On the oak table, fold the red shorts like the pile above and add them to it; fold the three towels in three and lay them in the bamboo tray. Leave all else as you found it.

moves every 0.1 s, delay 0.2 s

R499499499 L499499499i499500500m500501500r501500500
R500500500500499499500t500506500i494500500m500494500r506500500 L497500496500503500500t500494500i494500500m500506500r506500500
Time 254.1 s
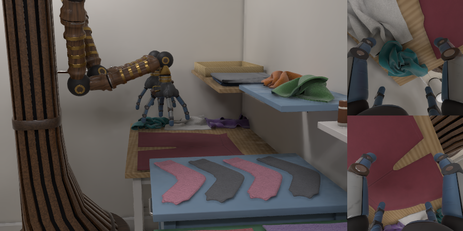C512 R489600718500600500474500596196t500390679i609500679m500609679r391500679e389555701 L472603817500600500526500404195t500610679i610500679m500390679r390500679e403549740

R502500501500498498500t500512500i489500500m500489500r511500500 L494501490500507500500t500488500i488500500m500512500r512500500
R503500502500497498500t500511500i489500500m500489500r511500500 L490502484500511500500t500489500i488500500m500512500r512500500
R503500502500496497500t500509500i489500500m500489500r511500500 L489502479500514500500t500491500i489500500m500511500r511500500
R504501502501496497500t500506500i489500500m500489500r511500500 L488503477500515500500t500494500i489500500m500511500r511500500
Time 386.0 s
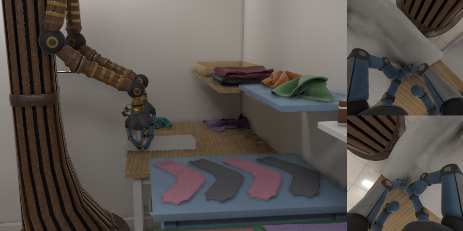C512 R460631703505599514600495502004t500491678i534500632m501514680r466500633e373505663 L459631759505599486400505498002t500507676i534500632m500485680r466500632e367508785

R510461501500499497500 L508461502500499497500
R512454502500499497500 L510453503500499497500e487497512
R514450503500499497500 L512450503500499497500
R515450503500499496500 L513450504500499496500
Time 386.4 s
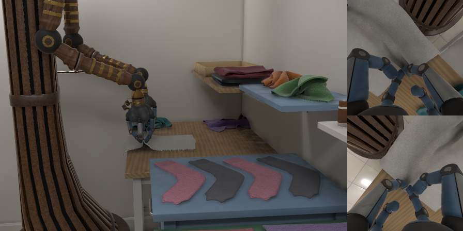C512 R463618704508599514600492503004t500491678i534500632m501514680r466500633e368504662 L462618760509599487400509497001t500507676i534500632m501486680r466500632e361508789

R516452503500499496500 L513452504500499496500
R516455504500499496500 L513455504500499496500
R515458505500499496500 L514458505500499496500
R516459506500499496500 L515459506500499496500
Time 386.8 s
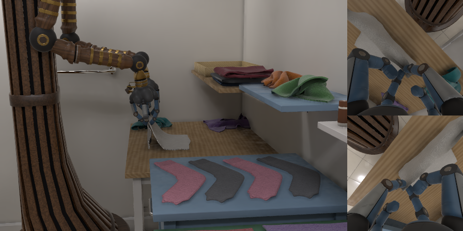C512 R470596705514598514599486504004t500491678i534500632m501514680r466500633e365503662 L468596762515598487401514496001t500507676i534500632m501486680r466500632e357507792

R517459507500499496500 L516459508501499496500
R518459509500499496500 L517459509501499496500
R520459510500500496500 L518459510501499496500
R520459511500500496500 L518459512501499496500
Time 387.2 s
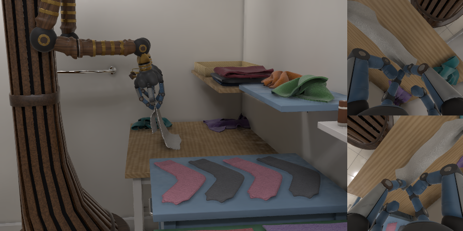C512 R478578708519597515598480506004t500491678i534500632m501515680r466500633e367503662 L475578765521597487402521495001t500507676i534500632m501486680r466500632e358507791

R519460513500499495500 L518460512501500496500
R519460513500499495500 L518459513501500495500
R519459513500500495500 L518459514501499495500
R519459514500500495500 L518459514501499495500
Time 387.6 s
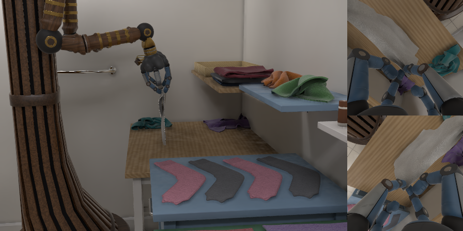C512 R487560713526595515596473506004t500491678i534500632m501515680r466500633e374505663 L484560770527595488404527494001t500507676i534500632m501486680r466500632e362508788

R518460514500499495500 L517460514501499495500
R517460515500499495500 L516460514501499495500
R516459515500500495500 L515460515501499495500
R515459516500500495500 L514459515501499494500
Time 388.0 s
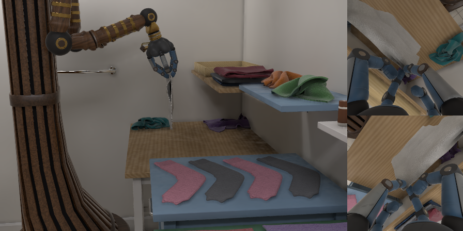C512 R496542720533593515594466507004t500491678i534500632m501515681r466500633e385507664 L492542776535593490406534493000t500507676i534500632m500487680r466500632e369508785

R514458517500499494500 L512458517502499494500
R513456519500499493500 L511456519502499494500
R511455521500500493500 L510455520501499494500
R511455523501500493500 L510455522501499493500
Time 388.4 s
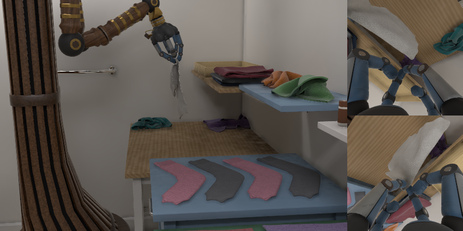C512 R503524727541590515590458508004t500491678i534500632m501515681r466500633e398508667 L498524784543590492410542493000t500506676i534500632m501490678r466500632e377508781

R511455524501500493500 L510455523502499493500
R511456524500500493500 L510456524502499493500e529495489
R511458524500500493500 L510458524502499493500
R511460524500500494500 L510461522502499494500
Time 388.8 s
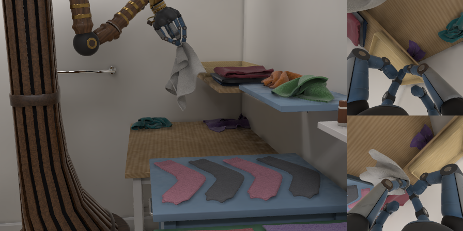C512 R509504737550585515586449507004t500492678i534500632m501515681r466500633e414507672 L504504794552585494415551492000t500506676i534500632m501490678r466500632e388506778

R511463523500500494500 L510464523502499494500
R512467522500500494500 L511467522501499495500
R512471521500500495500e535488513 L513471521501499496500
R515475520500500496500e535487513 L515474519501499496500
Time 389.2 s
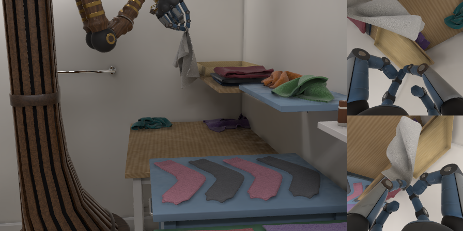C512 R515487748558580514580441507004t500492678i534500632m501515681r466500633e430503679 L509487805560580496420559493000t500506676i534500632m501490678r466500632e402503775

R519477519500500496500 L518477519502499496500
R520478520501500497500 L520479520502499497500
R521479520501500497500 L521479520501499497500
R520482519500500497500 L521481518501499497500
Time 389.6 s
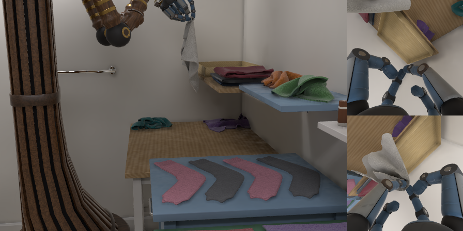C512 R523477757562577514577436507004t500492678i534500632m501515681r466500633e444497686 L517476814564577498423564493000t500506676i534500632m501490678r466500632e416497774

R518484516500500497500 L518484516501499497500
R513488511 L513488512
R508492507 L508492507
R503495502 L503495502
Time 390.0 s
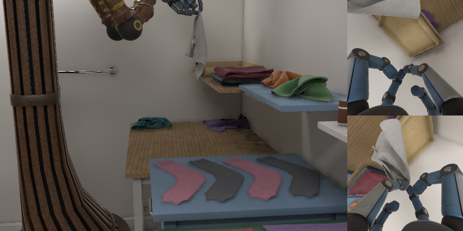C512 R532469765565575513575434507004t500492678i534500632m501515681r466500633e454491691 L526469822566575499425566493000t500506676i534500632m501490678r466500632e427492775

R500497499
R498499498500500499500 L498498498501500499500
hold
hold
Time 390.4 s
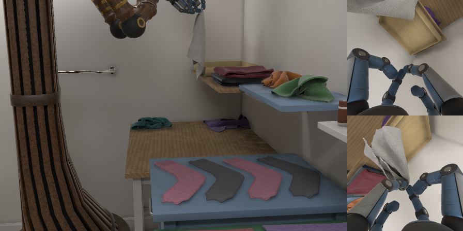C512 R534468767565575513574434507004t500492678i534500632m501515681r466500633e455490692 L528468824567575499426566493000t500506676i534500632m501490678r466500632e428491776

L500500499
hold
hold
R498499498
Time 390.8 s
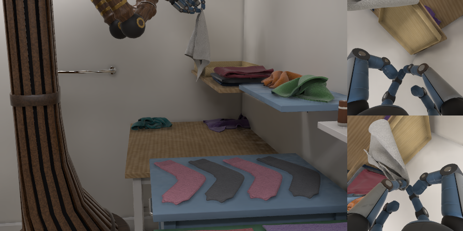C512 R534468767566574513574433507004t500492678i534500632m501515681r466500633e454490692 L528468824567574499426567493000t500506676i534500632m501490678r466500632e428491776

R498499498
hold
hold
hold
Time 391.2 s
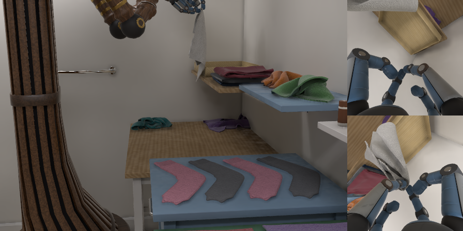C512 R533468767566574513574433507004t500492678i534500632m501515681r466500633e454490692 L528468824567574499426567493000t500506676i534500632m501490678r466500632e428491776

hold
hold
hold
hold
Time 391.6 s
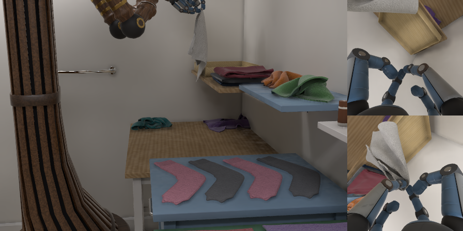C512 R534468767566574513574433507004t500492678i534500632m501515681r466500633e454490692 L528468824567574499426567493000t500506676i534500632m501490678r466500632e428491776

hold
hold
hold
hold
